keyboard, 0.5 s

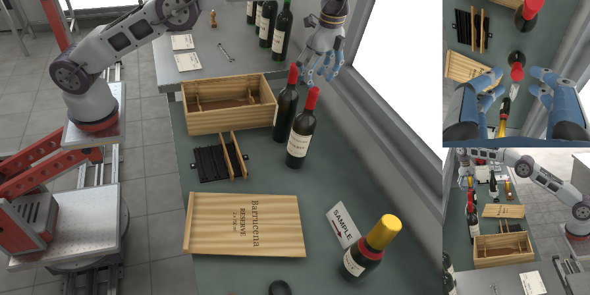R 265 475 718, -1 100 0, 89 0 45, 44, tips 18 -30 147, 18 30 147, -18 31 147, -18 -30 147. Base. Camera 835, 0 73 68, 100 -1 0

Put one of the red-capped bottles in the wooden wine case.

> d5 f10 s4 l1
